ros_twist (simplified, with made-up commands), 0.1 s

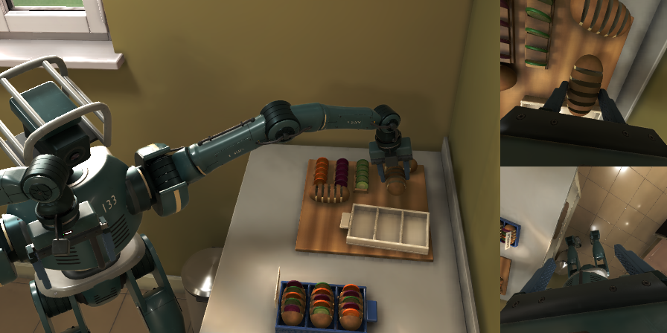R 347 -57 377, 0 0 -100, 0 -100 0, 110. L 223 832 93, 7 21 -98, 61 76 21, 57. Base. Camera 1137 -95 1136, -70 36 -62, 50 86 -7

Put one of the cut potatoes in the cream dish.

right_twist: {linear: {x: 0.000, y: 0.000, z: 0.000}, angular: {x: 0.00, y: 0.00, z: 0.00}}
right_gripper: {position: 0.110}
left_twist: {linear: {x: 0.177, y: -0.066, z: 0.059}, angular: {x: 0.00, y: -0.01, z: -0.16}}
left_gripper: {position: 0.049}
cmd_vel: {linear: {x: 0.000, y: 0.000}, angular: {z: 0.00}}
